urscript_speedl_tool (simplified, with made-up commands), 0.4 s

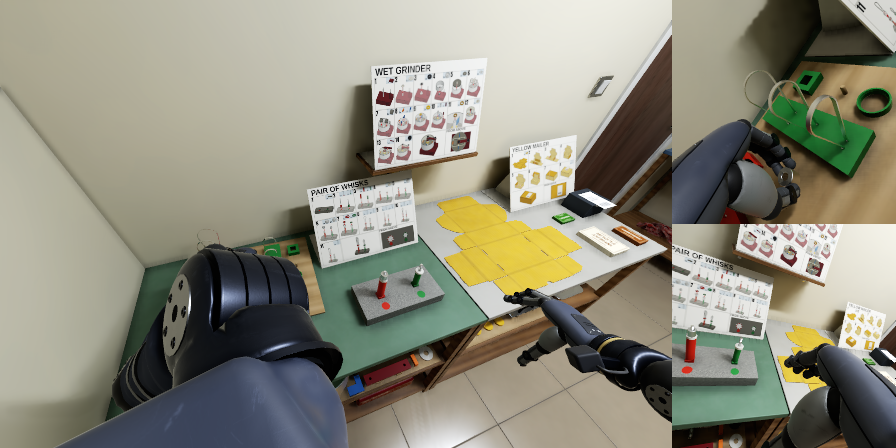R 361 491 240, -24 93 27, 19 -23 95, 96, tips 15 -12 123, 21 106 124, 4 106 125, -13 107 122, -28 104 102. L -290 716 548, 0 100 0, -18 0 -98, 14, tips 16 -33 124, 23 -62 125, 6 -62 126, -10 -40 62, -21 -39 56. Base. Head 61 42. Camera 770, 0 67 75, 100 0 0

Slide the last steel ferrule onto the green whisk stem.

right: speedl(in_tool([0.000, 0.000, 0.000, 0.00, 0.00, 0.00]), a=5)
right: rq_move(0)
right: set_thumb([0.000, 0.000, 0.000])
right: set_index([0.000, 0.000, 0.000])
right: set_middle([0.000, 0.000, 0.000])
right: set_ring([0.000, 0.000, 0.000])
right: set_little([0.000, 0.000, 0.000])
left: speedl(in_tool([0.064, -0.006, -0.222, 0.01, 0.01, 0.31]), a=5)
left: rq_move(255)
left: set_thumb([0.000, -0.006, -0.001])
left: set_index([0.000, 0.002, -0.001])
left: set_middle([0.000, 0.000, 0.000])
left: set_ring([0.000, -0.003, -0.007])
left: set_little([-0.001, -0.002, -0.004])
set_base([0.000, 0.000, 0.000])
set_head([0.00, 0.00])
